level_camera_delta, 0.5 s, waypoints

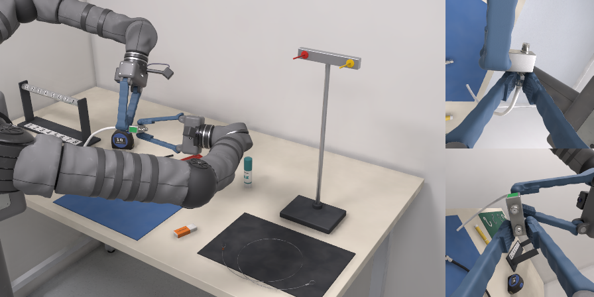R -220 645 1370, -97 -2 25, 11 -93 35, 16. L -265 627 1349, -16 81 -57, -20 -59 -78, 10. Camera 886, -1 46 89, 100 1 0

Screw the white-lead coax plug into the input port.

R491525467372499534484 L500499498535501490490
